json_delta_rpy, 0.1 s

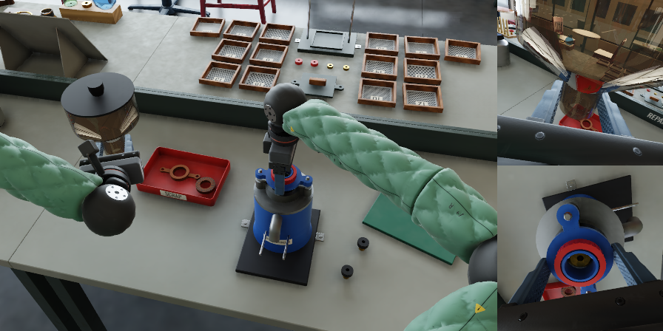R 814 -143 220, 0 0 -100, -100 -7 0, 83. L 668 180 371, 86 48 -16, 49 -87 0, 47. Base. Camera 103 -318 1016, 65 24 -72, 31 -95 -4

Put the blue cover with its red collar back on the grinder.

{"right": {"position": {"x": 0.5, "y": -0.1, "z": -2.8}, "grip": 0.67}, "left": {"grip": 0.34}}
